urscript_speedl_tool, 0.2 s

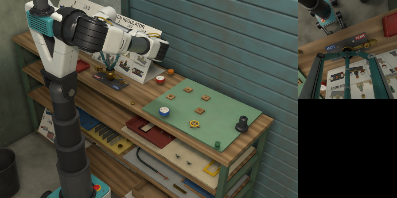R -203 1031 1715, 0 100 0, 5 0 100, 10, tips 0 -11 198, 9 6 199, -9 6 199. Base. Camera 1971, 0 59 81, 100 -1 0

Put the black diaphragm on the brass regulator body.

speedl(in_tool([-0.002, 0.000, 0.002, 0.00, 0.00, 0.00]), a=5)
rq_move(255)
set_thumb([0.000, 0.000, 0.000])
set_index([0.000, 0.000, 0.000])
set_middle([0.000, 0.000, 0.000])
set_base([0.000, 0.000, 0.00])
